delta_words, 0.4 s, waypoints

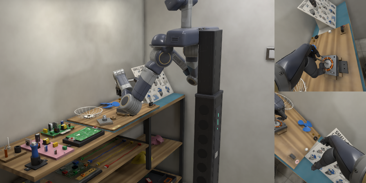R 87 435 2171, -1 100 -1, -94 0 34, 93, tips 15 -7 124, 21 101 125, 4 101 125, -12 101 122, -27 99 105. L -94 551 1950, 1 100 8, -4 8 -100, 12, tips 17 -28 107, 17 -66 108, 6 -44 73, -10 -41 65, -21 -39 59. Base. Camera 1476, 0 24 97, 100 2 0

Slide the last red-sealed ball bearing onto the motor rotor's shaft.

R right 0 close 1t500501500i500500500m500500500r500500500l500502499 L left 1 up 37 away 1 tipaway 0 close 1t500500500i500500500m500500500r500500501l500500500 B500500500
